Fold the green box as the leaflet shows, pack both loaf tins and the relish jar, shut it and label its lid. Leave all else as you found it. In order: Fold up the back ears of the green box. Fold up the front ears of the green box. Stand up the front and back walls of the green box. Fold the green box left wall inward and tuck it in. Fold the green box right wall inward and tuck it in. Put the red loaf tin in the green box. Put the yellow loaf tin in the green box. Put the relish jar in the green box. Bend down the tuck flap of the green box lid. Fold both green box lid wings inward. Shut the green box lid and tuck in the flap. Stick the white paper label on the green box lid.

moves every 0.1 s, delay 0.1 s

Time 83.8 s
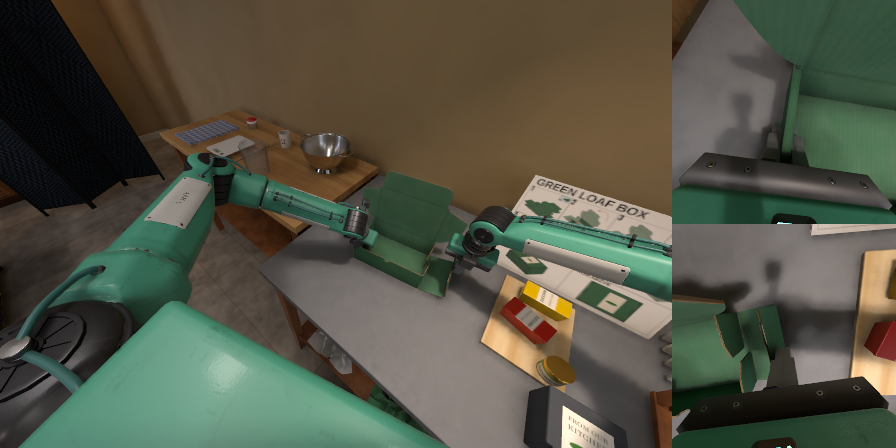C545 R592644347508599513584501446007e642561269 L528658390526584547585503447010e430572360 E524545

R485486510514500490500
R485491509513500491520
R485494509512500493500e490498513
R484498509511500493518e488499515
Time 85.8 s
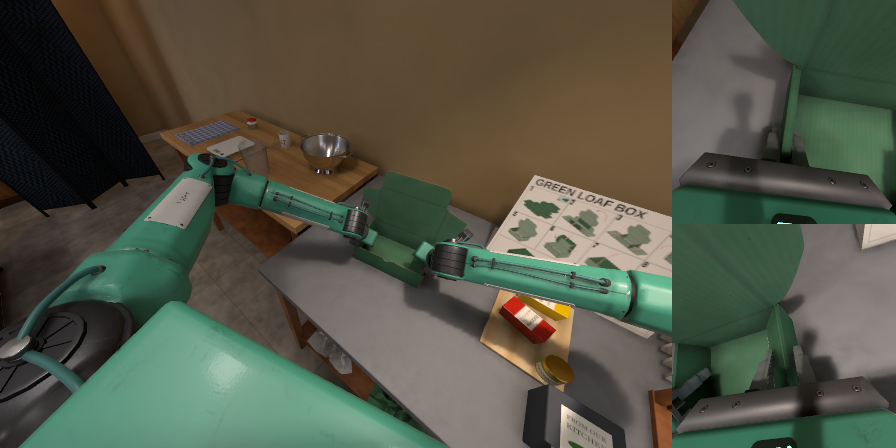C545 R574649360516579559582523447027e636571276 L528658391526584547585503447010e430572360 E524545

R502512498494499491500e486497515
R501512498493499491492e486500514
R503512497493500492500e488500512
R502512497493500493500 L501507499503499500500
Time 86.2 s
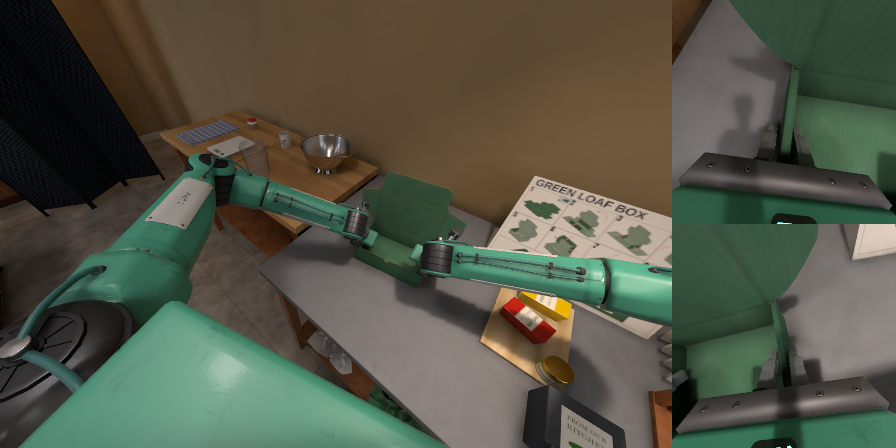C545 R576652359528581552584507446015e631570282 L529658391526584548585504447021e431573360 E524545

R505512498493499492500
R507512498493500492503
R507513500493500492500
R506513501494501493500
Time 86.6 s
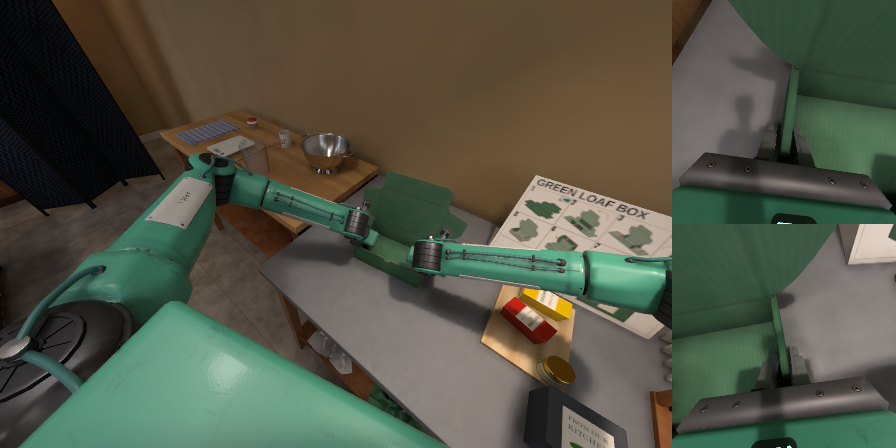C545 R577655359536581546584493446018e626569286 L529658391526584548585504447021e431572360 E524545

R505512500
R504516500
R504519500499501498500
R504521500
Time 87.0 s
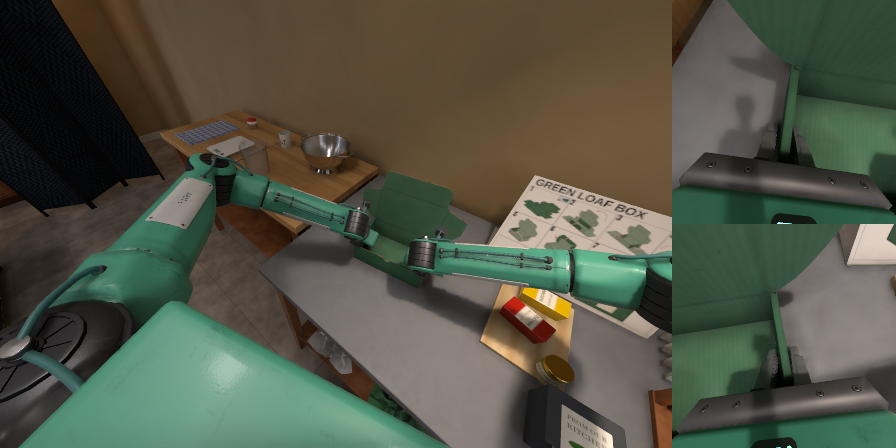C545 R577658360539582543584488447020e624570289 L529658391526584548585504447021e431573360 E524545

R504521500e493509504
hold
hold
hold
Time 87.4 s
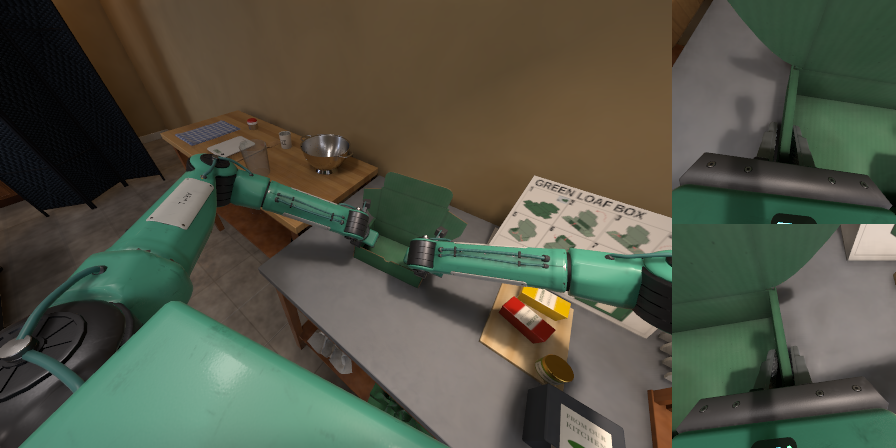C544 R577659360538583541584488446020e623570290 L529658392526584548585504447021e432573361 E524545

hold
R500504500505500500505 L498494495504499502505e501495501
R495490497507500503500 L495480489505499503500
R488472487 L492466483505499502500
R482456476504500499500e505478498 L487457476
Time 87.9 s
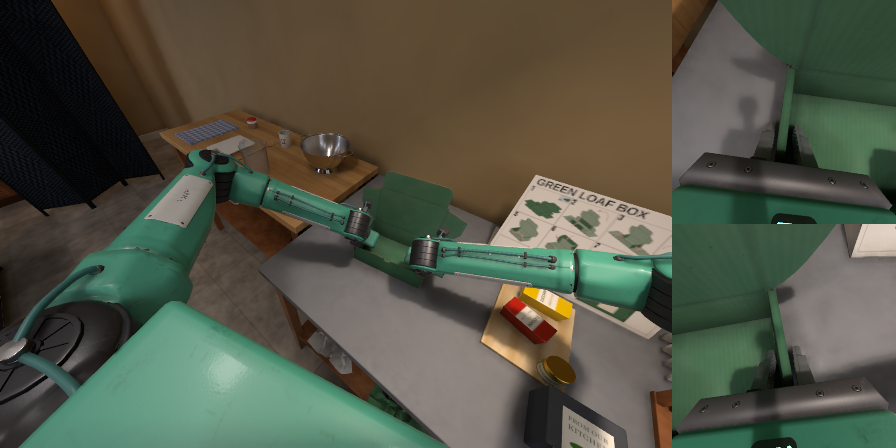C545 R576657358535584543584493446025e624569286 L528655388523583550585508447026e431570359 E524545

R478449471e504473499 L485456473
R480453473e500475501 L487461475
R488472483 L493477485
R497489494
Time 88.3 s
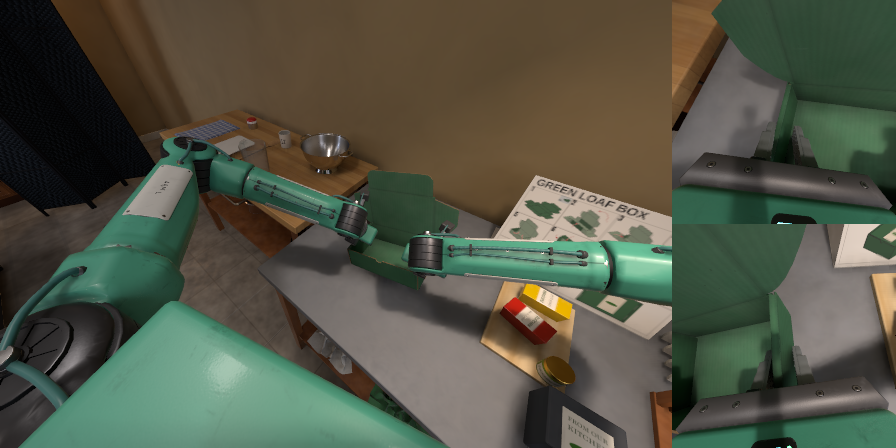C545 R568639348535582546584494446026e627560286 L523639379523582552585509448026e423562359 E524545

hold
R501500500
L500499498
hold
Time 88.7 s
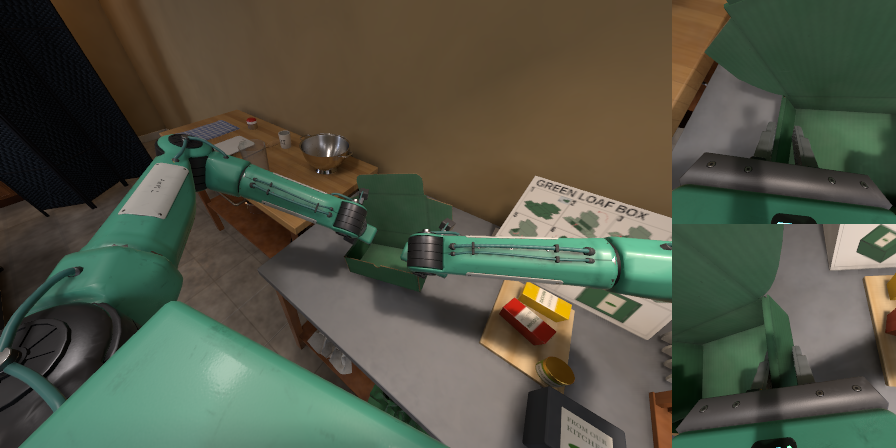C545 R567637347535582545584494446025e626559286 L522637377523582552585509448026e422561358 E524545

L499499497
R500500497 L499499497
hold
R500499498
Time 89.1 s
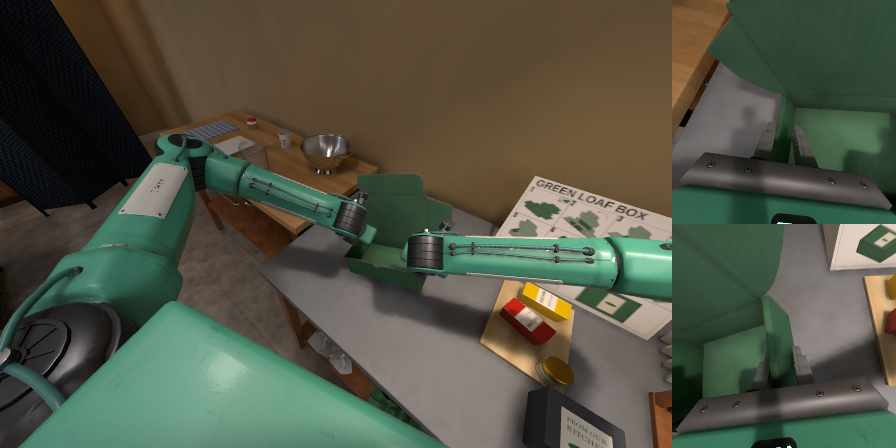C545 R567637347535582546584494446025e626559286 L522637377523582552585509448026e422561358 E524545

hold
hold
R504511496
R509523493
R511531492e505517495
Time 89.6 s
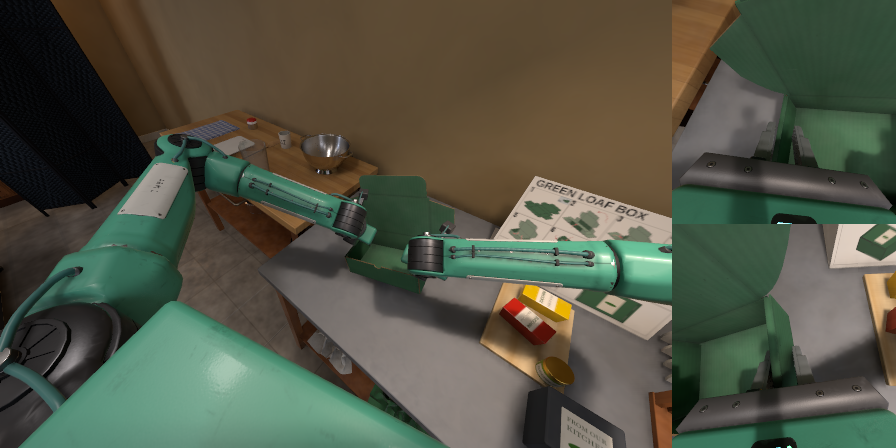C545 R568640346535582545584494446025e627560285 L522637377523582552585509448026e422561358 E524545

R510531494e502517497
R507528495e500518498
R505524496500500500493e500516498
R506517496e500511498
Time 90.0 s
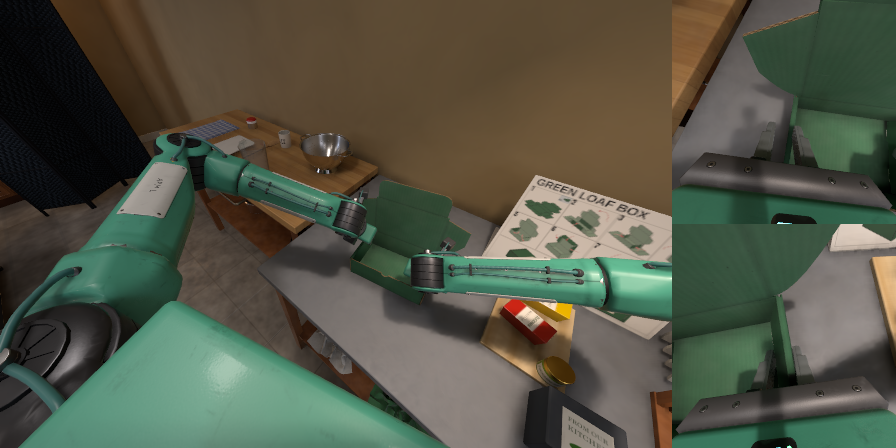C545 R571652344535582545584494446025e628567284 L522636377523582552585509448026e422561358 E524545

R507511497500500499495e500505499
R506505499498500496500
R504503500496500494500
R502502500496500494500
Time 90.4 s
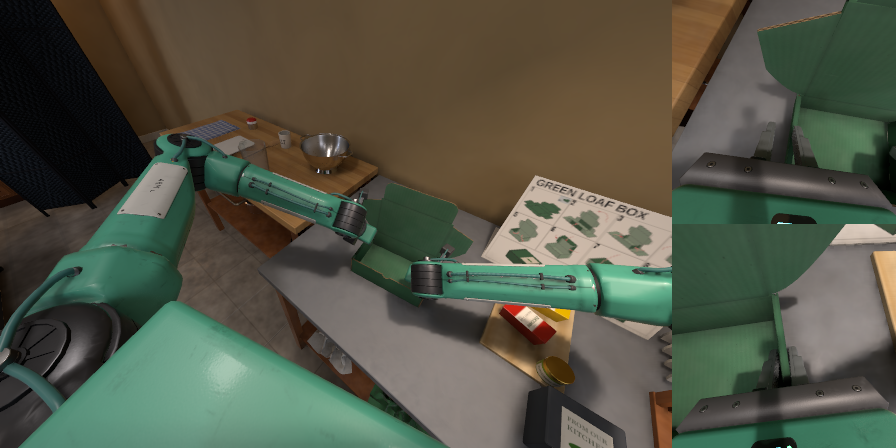C545 R574656343538581544584490446016e628569284 L522637377523582552585509448026e422561359 E524545

R501502500
R501506500499501498500
R501509501499501499500
R501513501
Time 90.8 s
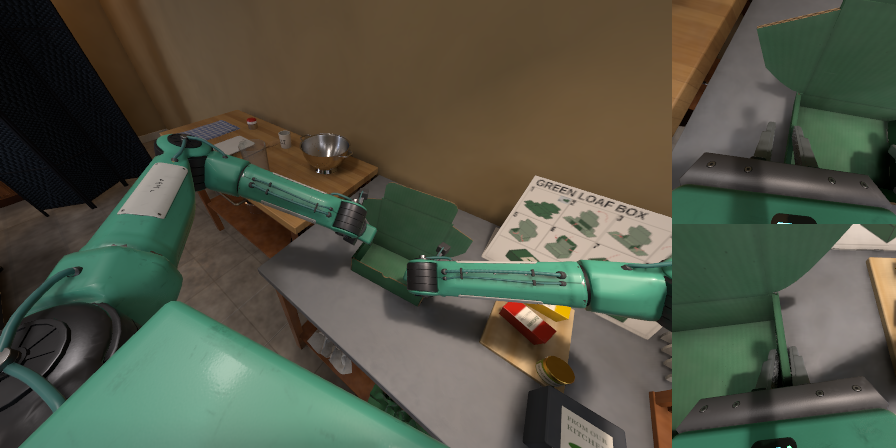C545 R574657344541581542583486446017e626569286 L522637377523582552585509448026e422561359 E524545

R501516501
R501518501
R501519501
R502518502
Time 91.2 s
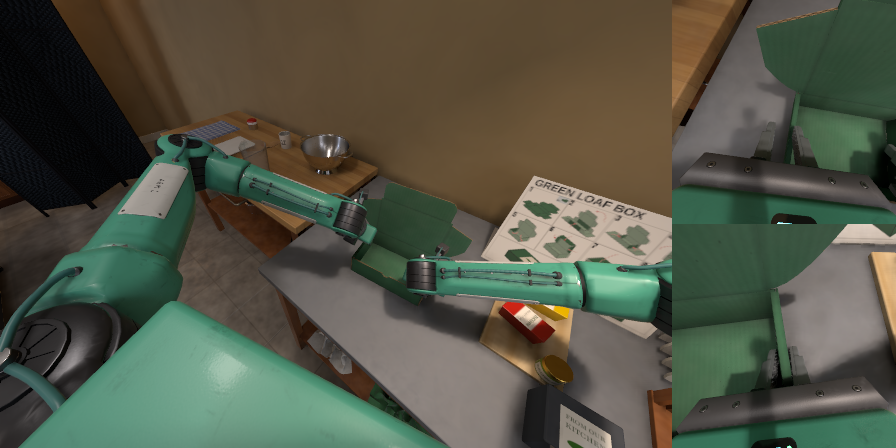C545 R574659345540582540583486446018e626571287 L522637378523582552585509448026e423561360 E524545

R503516502502500497507
hold
hold
hold
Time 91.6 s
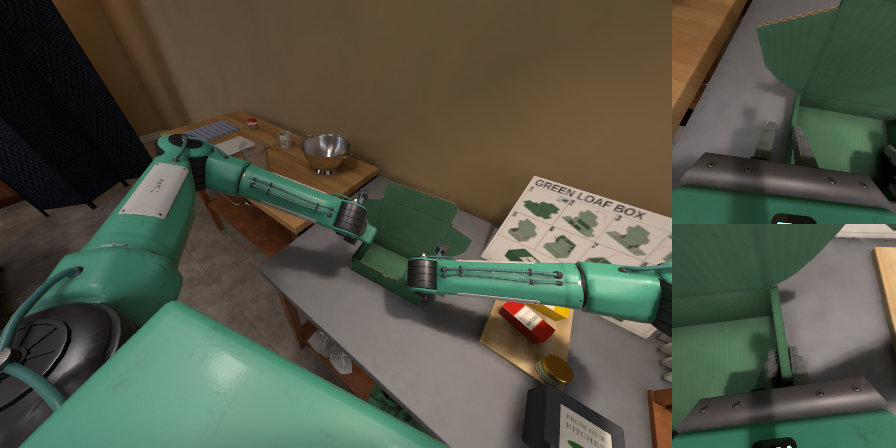C545 R574659345539583539583486446018e626571287 L522637378523582552585509448026e423562360 E524545

hold
hold
R500503502506500500510e501502499
R498493500509500504514
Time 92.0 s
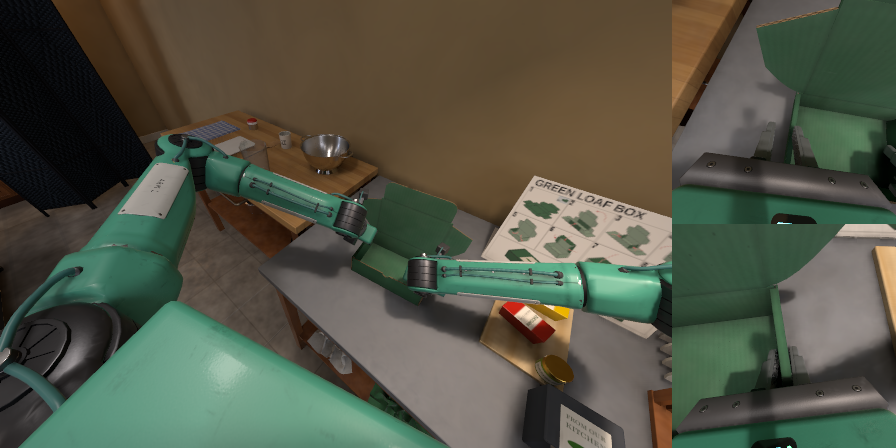C545 R574659344539584539583487446018e626571287 L522637378523582552585509448026e423561360 E524545

R497488500
R498486499505500500500
R497489498
hold
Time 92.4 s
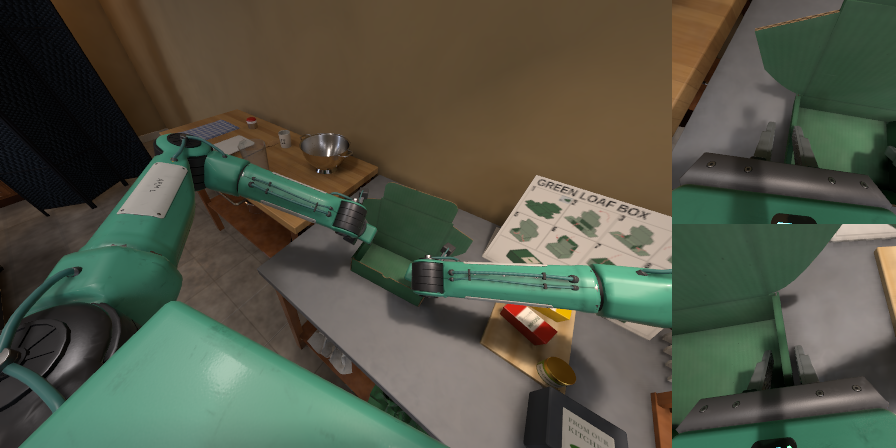C545 R573655343535582545584494445032e628570283 L522636377523582552585509448026e422561358 E524545

hold
hold
hold
hold
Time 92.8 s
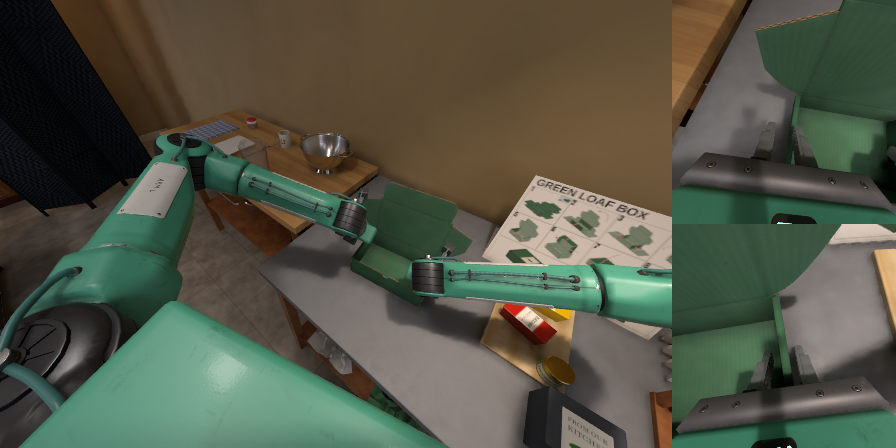C545 R572655343535582545584494445032e629569283 L522636377523582552585509448026e422561358 E524545

R500499499
R501500500
R501500500
hold
hold
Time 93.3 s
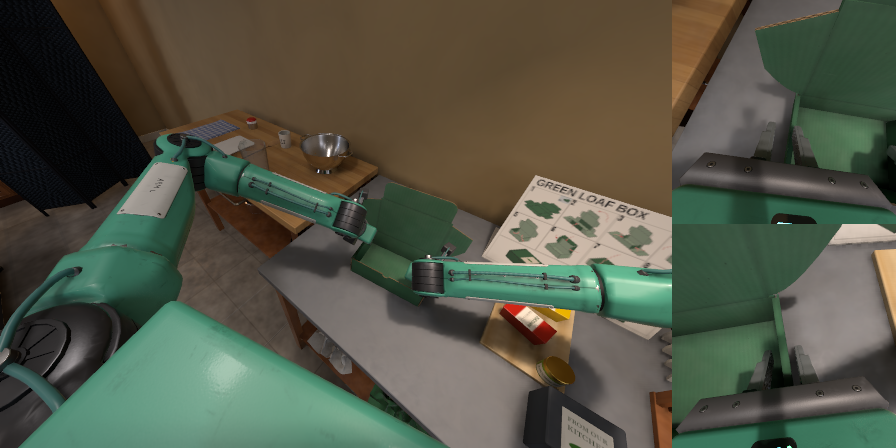C545 R573655344535582545584494445032e629570283 L522636377523582552585509448026e422561358 E524545

R492481489e499490502
R484464478e499479503
R479455473e501476502
R481458474e499481502
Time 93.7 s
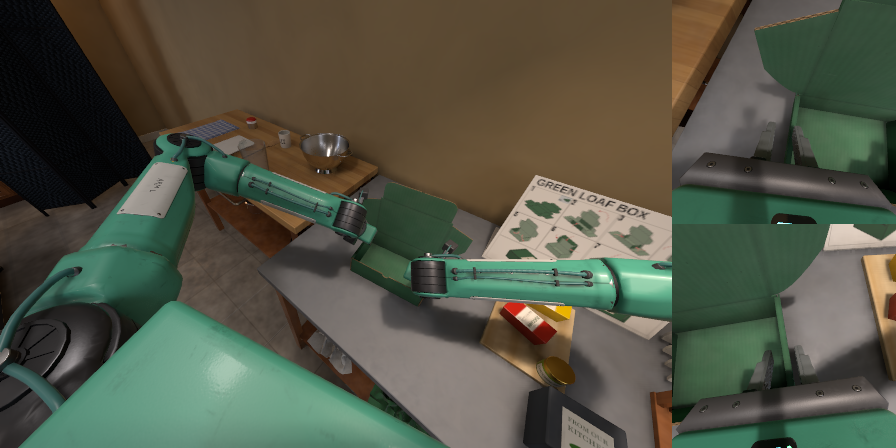C545 R569646338535582545584494446032e629565283 L522636377523582552585509448026e422561358 E524545

R488473484e498489502
R496489494e500493501
Re499498501
hold
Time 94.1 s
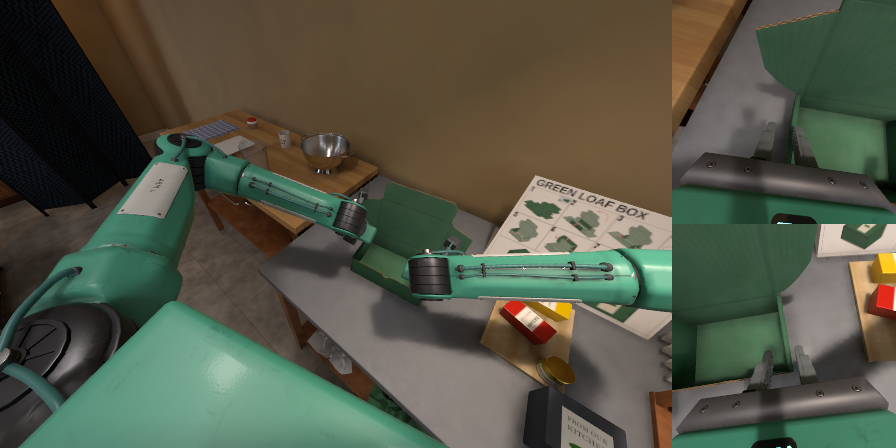C545 R565636333535582545584494445032e629559284 L522636377523582552585509448026e422561358 E524545

L500498499
R499495498e500498500 L500495498e502493500
R499489499e500491500 L500489498e501486501
R500482499e500484500 L500482499e501481500
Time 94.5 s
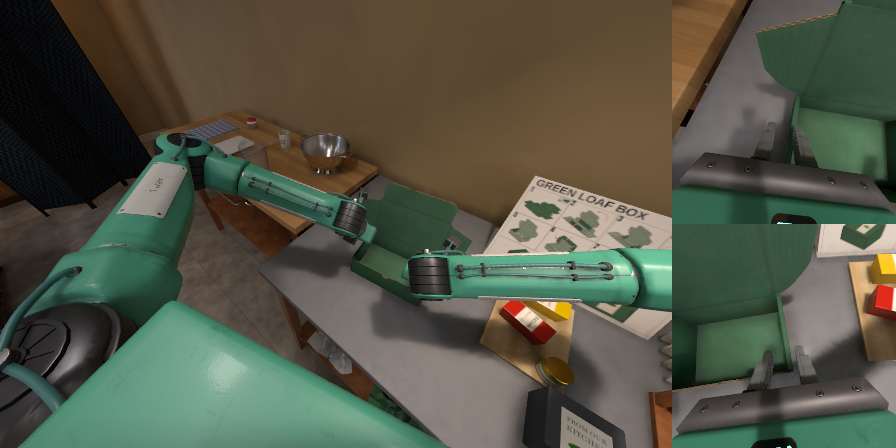C545 R564637333535582545584494445032e628560284 L522637377523582552585509448026e422562358 E524545

R500477498e501479499 L500476499e501479500
R500471499e501474499 L500470499e500475500
R500471499e501474499 L500470498e501475500
R500473499e501476499 L500473499e501476500
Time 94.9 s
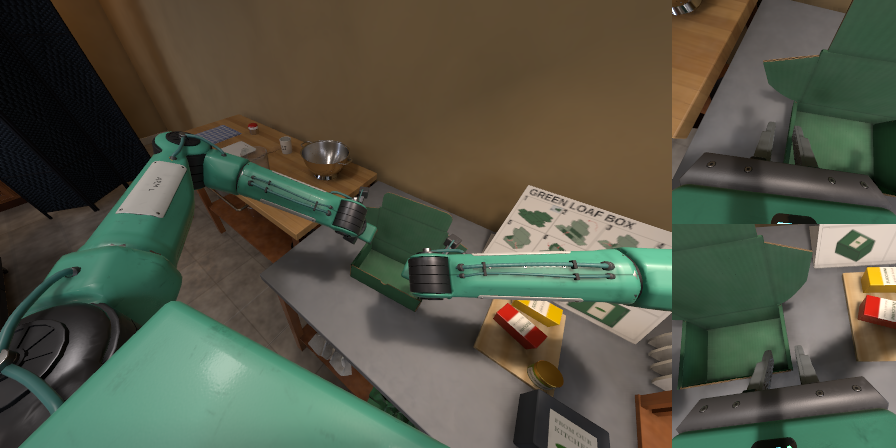C545 R564635333535582545584494445032e628560284 L522635377523582552585509448026e422561358 E524545

R501475499e501477499 L500475499e502477500
R501476499e500477500 L500476499e502477500
R500477499e500477500 L500477499e502477500
R499477498e500477500 L500477499e502478500
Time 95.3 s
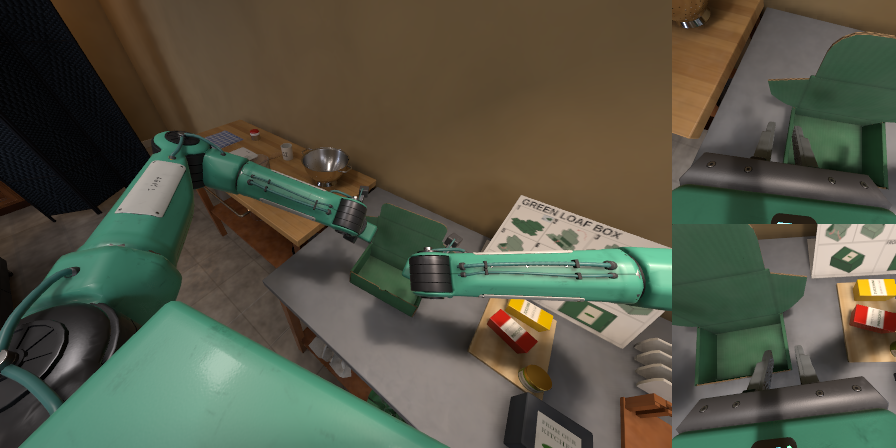C545 R565635333535582545584494445032e629560284 L522635377523582552585509448026e422561358 E524545

R500477498e500478500 L500477498e502478500
R500479499e500478500 L500479499e502478500
R500485499e499483500 L500485499e502482500
R500493499e499491500 L500492499e502491501
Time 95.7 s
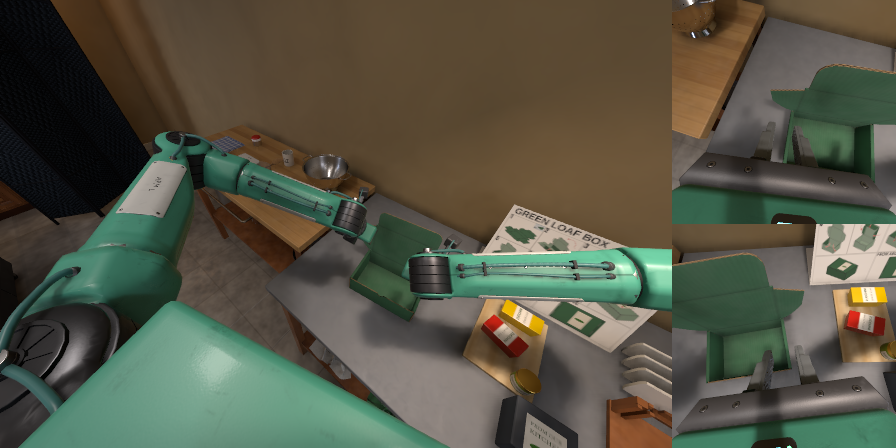C545 R564636333535582545584494445032e629560284 L522636377523582552585509448026e422561358 E524545

Re500497501 Le502500500
hold
R500497499
hold
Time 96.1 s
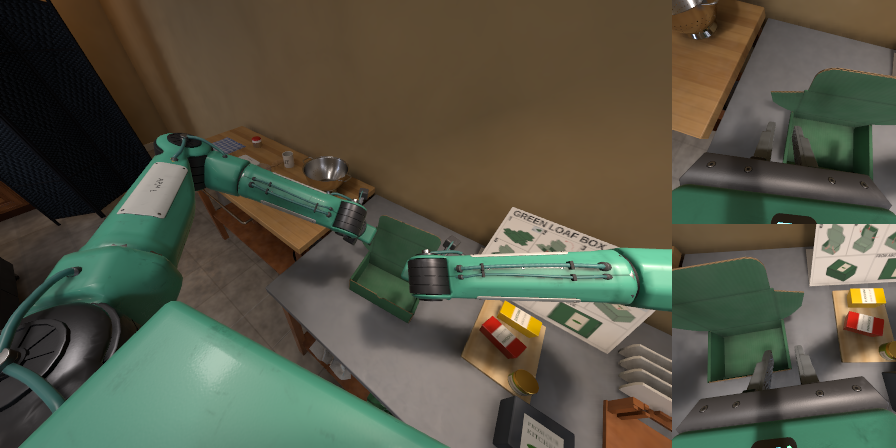C545 R564637333535582545584494445032e628559284 L522637377523582552585509448026e422561358 E524545

R501499498500499500507
R517505494498493500500
R538513488495486501509
R552518484492479502500e548492444
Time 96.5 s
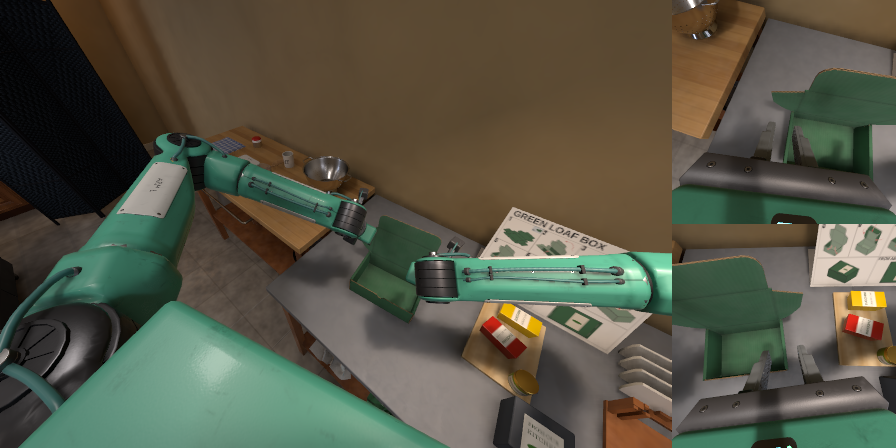C545 R569638332532583546587493451048e631559282 L522637377523582552585509448026e423561358 E524545

R554519482490475502509e544489440
R553519482490473502500e536487441
R551519483490472502510e530492442
R550518483489472502500e526502442
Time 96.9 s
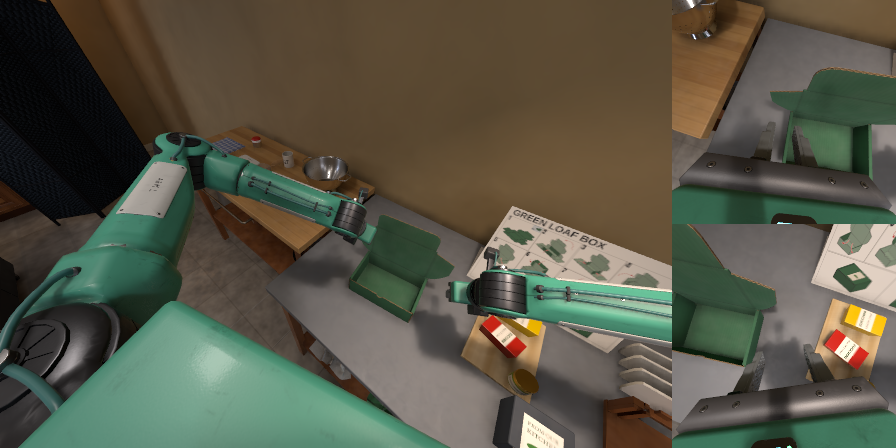C545 R590646325514590542599491486066e648554258 L521636377523582552585509448026e421561359 E524545

R550519482489472502509e519507449
R551520482489472502500e513501460
R552518483490472502507e507496473
R552518482491474501500e506506475
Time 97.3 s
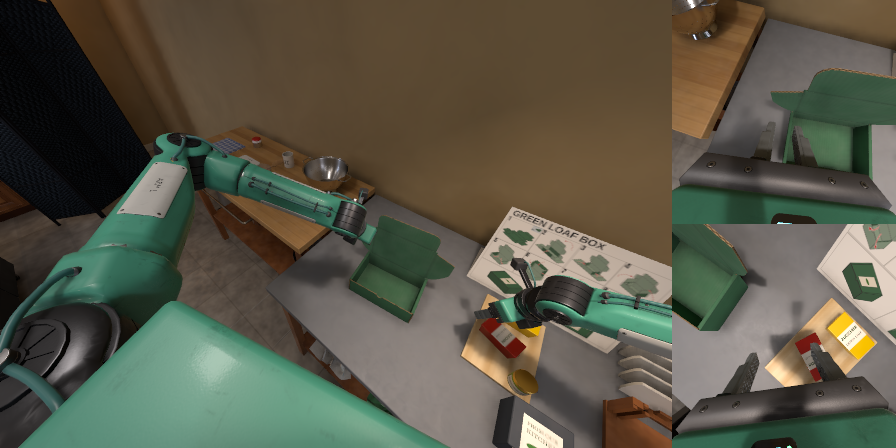C545 R612655318496596529596495527083e657556236 L521637377523582552585509448026e422561359 E524545

R550517482492477501500e505513478
R533511487495486501500
R514504494498494500500
hold
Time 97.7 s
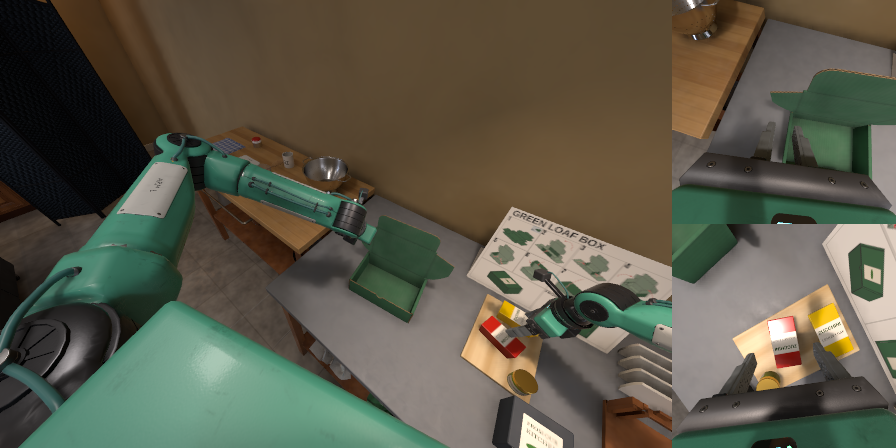C545 R629662312488598518586501551083e659558227 L521636377523582552585509448026e421561359 E524545

hold
hold
hold
hold
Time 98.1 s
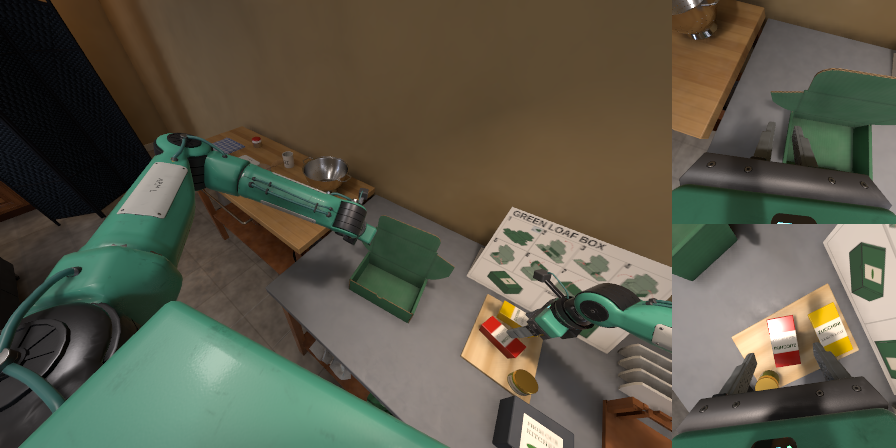C545 R629662312489598518586500552083e659558227 L521637377523582552585509448026e422561358 E524545

R498498500
R497498500
L499499499
hold
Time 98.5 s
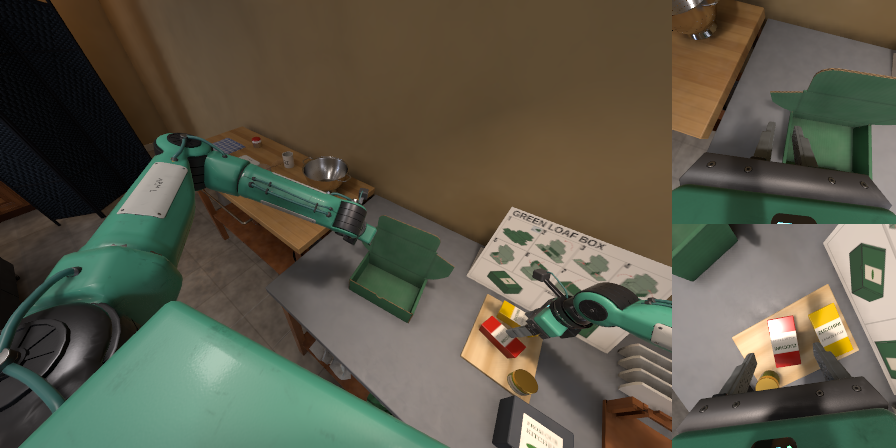C545 R629661312489598518586500552083e659558227 L521637377523582552585509448026e422561359 E524545

hold
R498523499e498515509
R496545499500499500500e496528516
R496550499e495530517
R497541501
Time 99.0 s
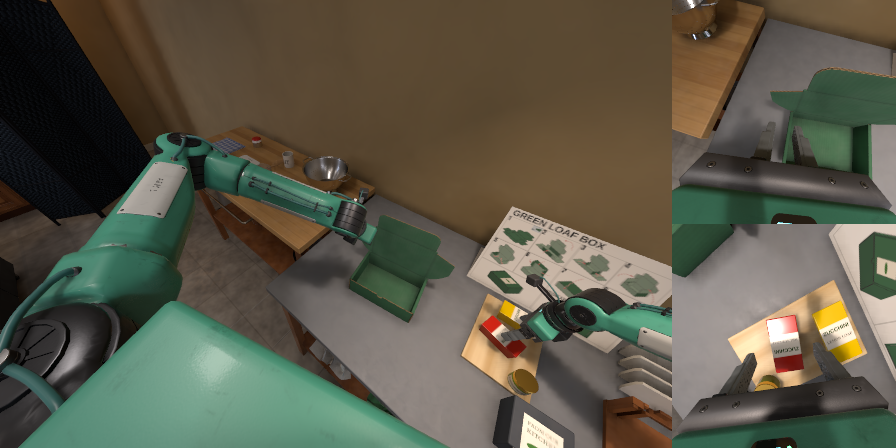C545 R628670312489598518585501552083e658563230 L522636377523582552585509448026e422561359 E524545

R498532500
R498523500
R499513500
hold
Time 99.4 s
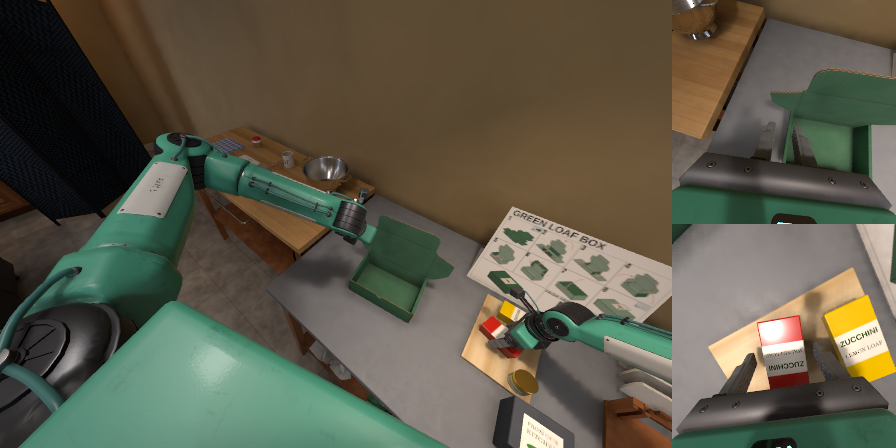C545 R627685312488598518585501552083e656572235 L521636377523582552585509448026e422561358 E524545

R499499499
R499499499500500500497
R499499499
R499499499500500500497
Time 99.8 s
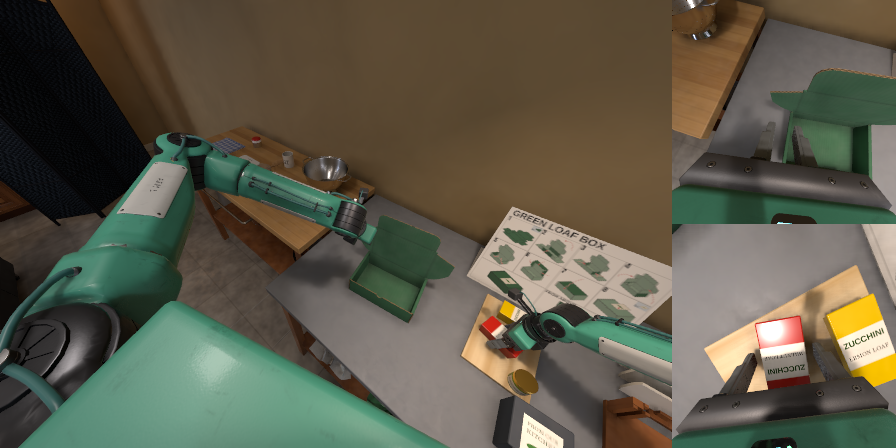C545 R628687313488598518585501552080e656573235 L521636377523582552585509448026e422561359 E524545

hold
R499499499500500499497
hold
R499499499500500500497
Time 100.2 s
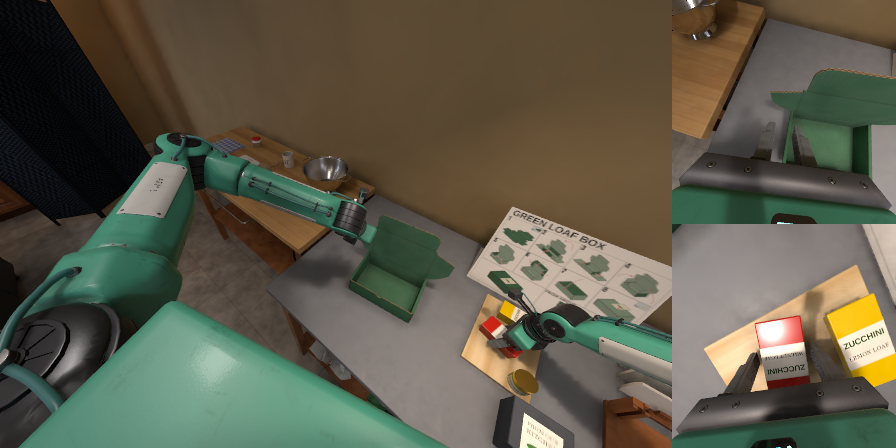C545 R628687313489598518585500552074e656573235 L521636377523582552585509448026e422561359 E524545

hold
R499499499500500500497
hold
R499499499500500500497
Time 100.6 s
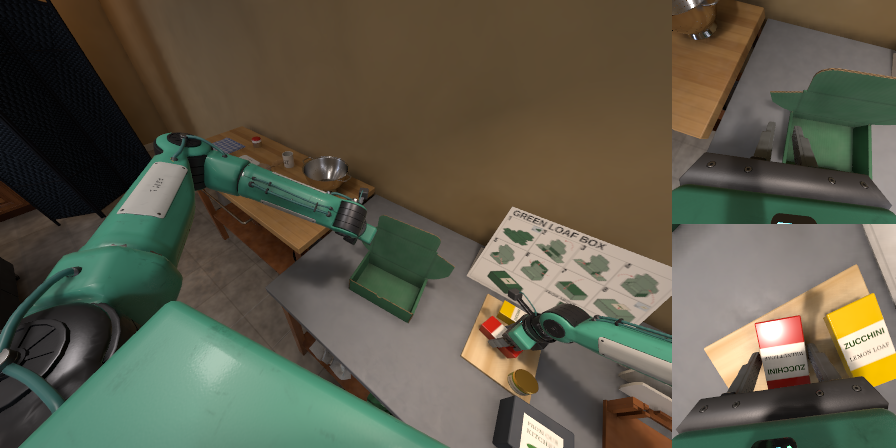C545 R628687313489598518585501552068e656573235 L521636377523582552585509448026e422561359 E524545

hold
R499499500500500500497
hold
R499499499500500500497
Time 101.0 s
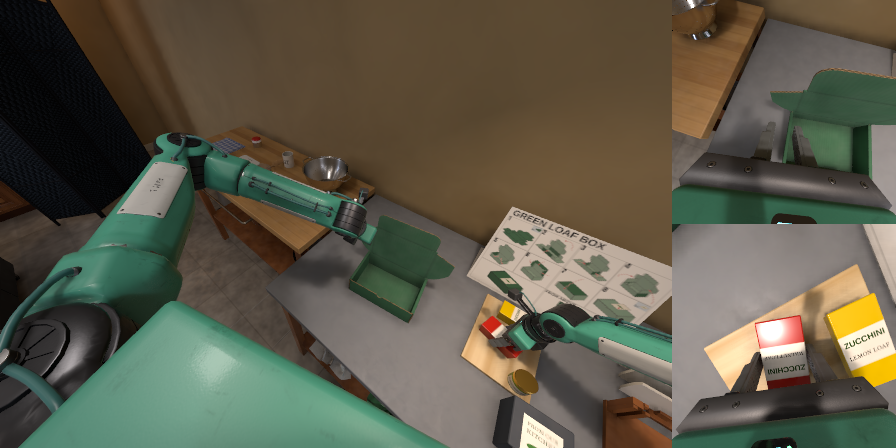C545 R628687313489598517585501552062e656573235 L521636377523582552585509448026e422561359 E524545

hold
R499498499501500500497
hold
R499498499500500500497
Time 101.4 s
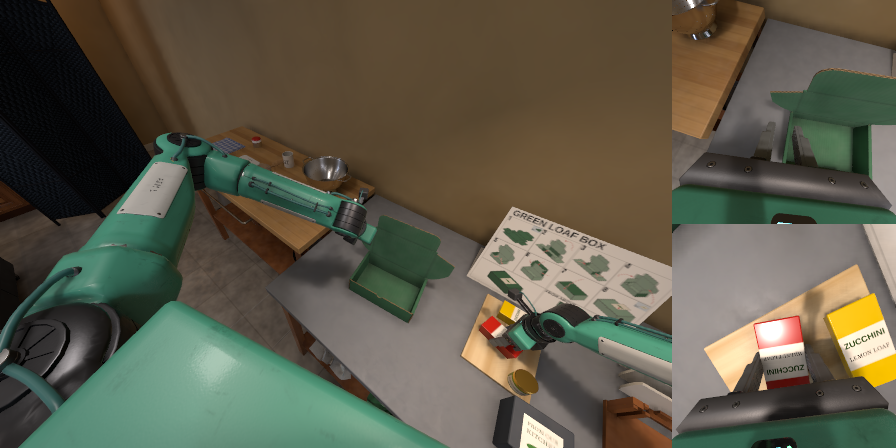C545 R628687313488598518585501552057e656573235 L521636377523582552585509448026e422561358 E524545

hold
R499499500
hold
hold
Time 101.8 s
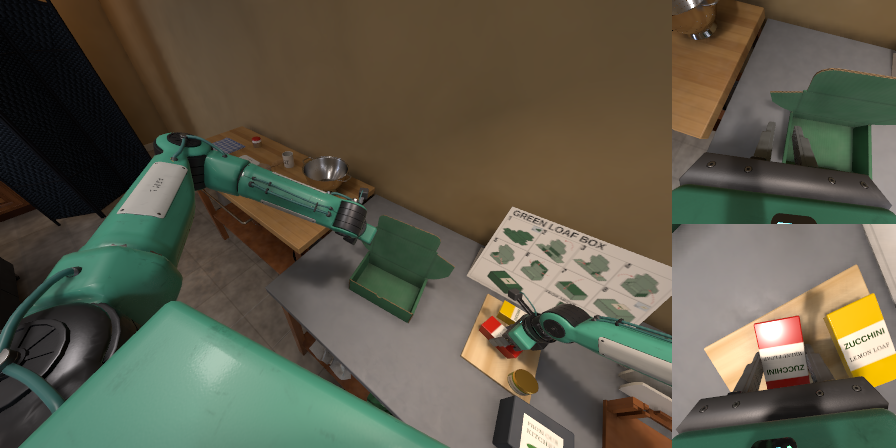C545 R628687313488598518585501552057e656573235 L521636377523582552585509448026e422561358 E524545

hold
R499481499 L497499500
R496464500500501500500e504481493 L496499501
R484458505500504499500 L495499501
R469465510500509499500 L494499500
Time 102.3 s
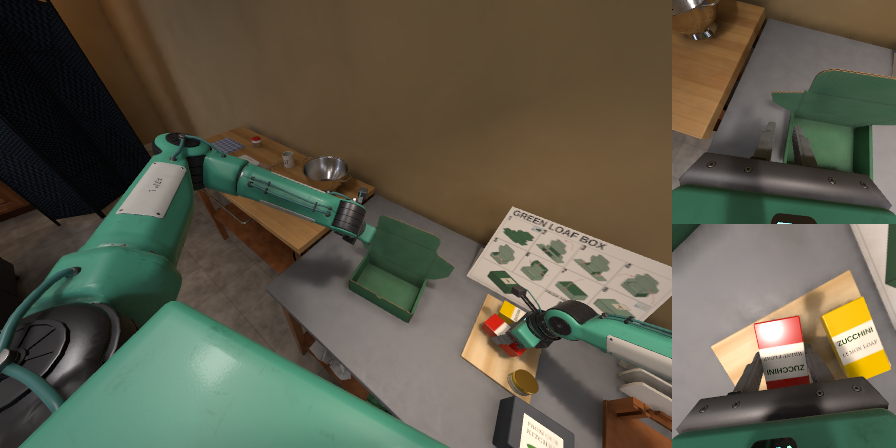C545 R627680313488598518585501552057e657569233 L521636377523582552585509448026e421561358 E524545

R455475516500515500500 L494500501
R448484519500521501500 L495500502
R444488520500524500500e486504541 L495500502
R444488519500525500500e483504544 L495499501
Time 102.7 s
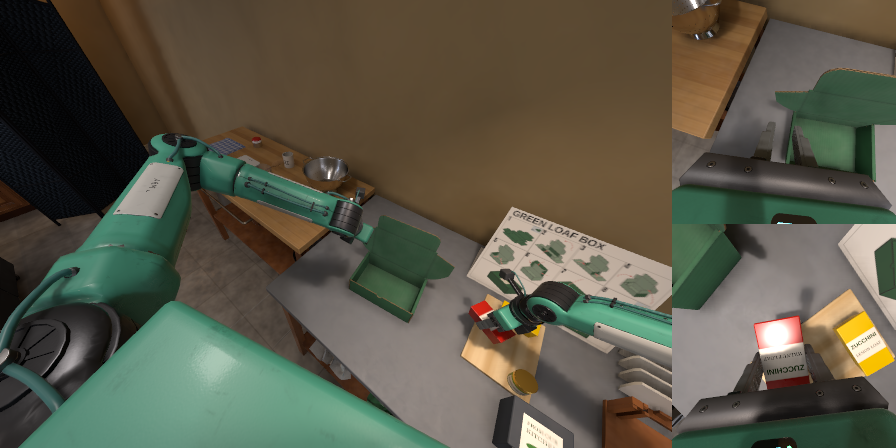C545 R611669319493598520594500533057e655567240 L519637378523582552585509448026e419561358 E524545

R443486519500526500500 L495498501
R444487519500526501500 L495498501
R445487519500525501500 L495499501
R446488519500525500500e469508547 L495499500
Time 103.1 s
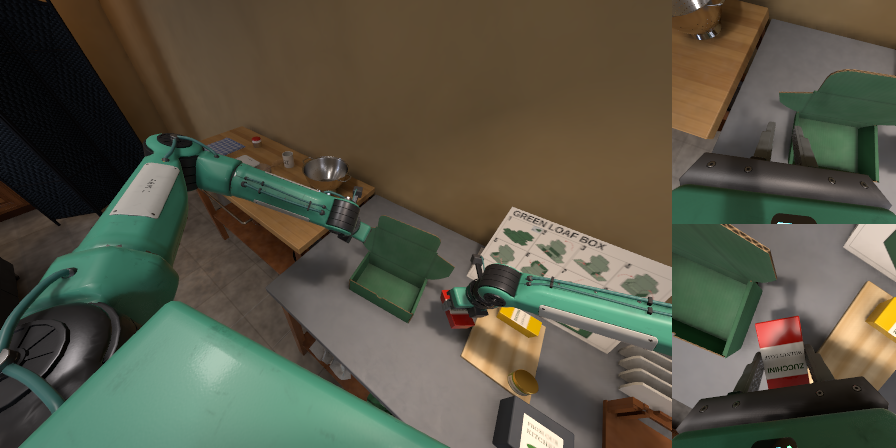C545 R588664327501598521600500497057e648569258 L517636379523582552585509448026e417561357 E524545

R445487519500526500500e464508548 L495499500
R445487518500525500500e461509545 L495499501
R444487518501522500500e458508543 L496499501
R449488516501518500500e458507538 L496499500
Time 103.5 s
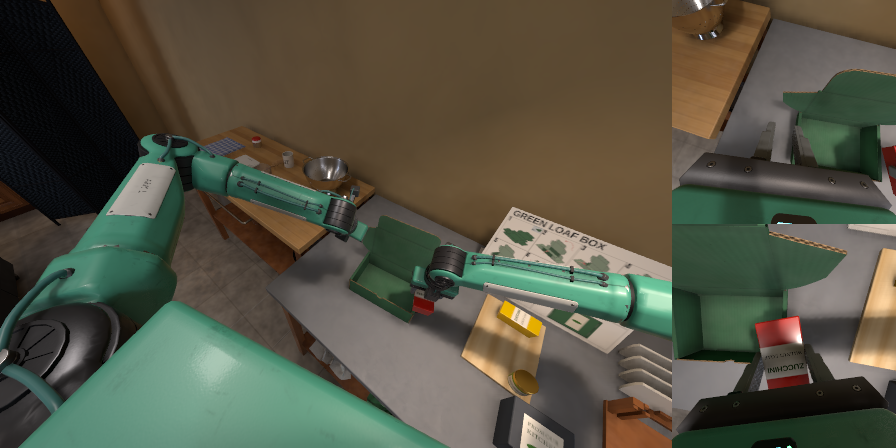C545 R566659336508598519592500461057e633573277 L516636379523582552585509448026e416560356 E524545

R468492510500511500500
R489496503
L502499498
L502499498
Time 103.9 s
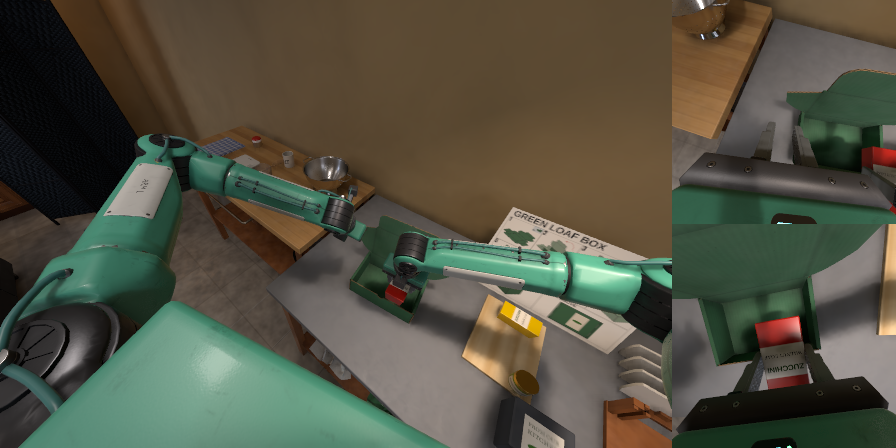C545 R552656341512598517584499446057e623575287 L515636380523582552585509448026e415560356 E524545

R501499498
hold
L499499500
R501499498
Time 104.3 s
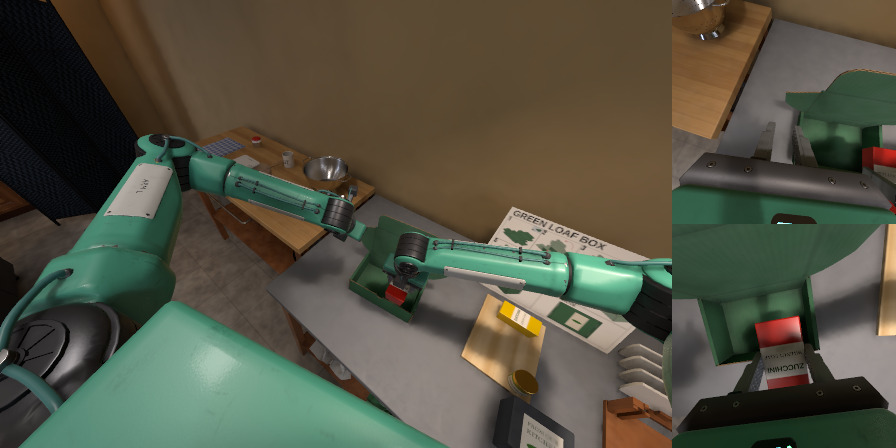C545 R552657341511598518584500446057e622575287 L515636380523582552585509448026e415560356 E524545

L500499499
hold
hold
R500499499
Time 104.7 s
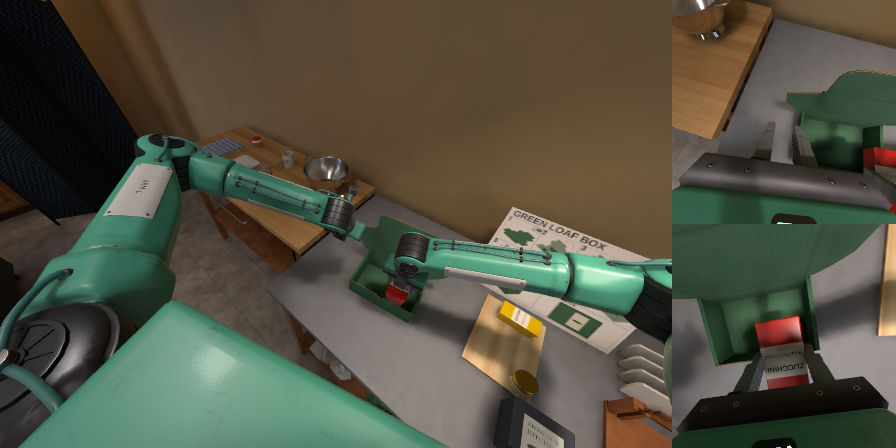C545 R552657341511598518584500446057e622575287 L514636380523582552585509448026e415560356 E524545

R506507509
R517521526
R523534531e493518501
R519542523e492522500
